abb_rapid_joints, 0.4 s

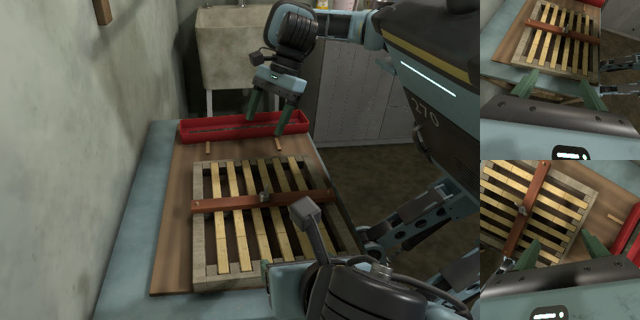R joints 118 48 -79 134 -107 84 46, 449 -139 166, 35 20 -92, 62 -78 7, 80. L joints 105 73 -75 107 -50 65 -68, 473 258 157, 0 -77 -64, -100 0 0, 80. Torso joints 316. Base. Camera 583 540 539, -9 -82 -57, -99 12 -1
T_ROB_R: MoveAbsJ [118.0,48.1,-78.7,133.8,-106.8,84.4,46.1], vmax, fine, tool0;
T_ROB_R: g_MoveTo 80.0;
T_ROB_L: MoveAbsJ [105.0,72.9,-75.1,106.8,-50.5,64.7,-67.6], vmax, fine, tool0;
T_ROB_L: g_MoveTo 80.1;
Set_torso [316.1];
Set_base [0.0,0.0,0.0];

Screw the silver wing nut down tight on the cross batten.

T_ROB_R: MoveAbsJ [117.8,49.8,-78.1,134.7,-106.8,83.8,45.5], vmax, fine, tool0;
T_ROB_L: MoveAbsJ [105.0,72.8,-75.2,106.8,-50.5,64.7,-67.6], vmax, fine, tool0;
Set_base [0.1,0.1,0.0];
